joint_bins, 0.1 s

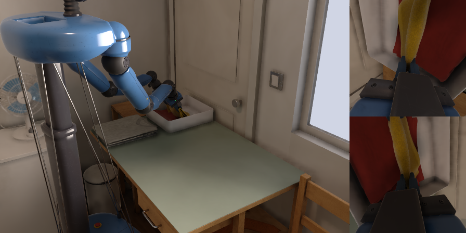R joints -23 33 64 -5 -64 -56, 698 28 104, 52 14 -84, 85 -21 48, 12. L joints -2 33 64 6 -69 -103, 733 172 104, 47 -12 -87, -85 21 -49, 13. Torso joints 717. Base. Camera -733 -1392 949, 64 65 -41, 71 -71 -2

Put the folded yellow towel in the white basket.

127 127 128 130 126 129 20 128 126 129 128 125 128 20 128 128 128 128
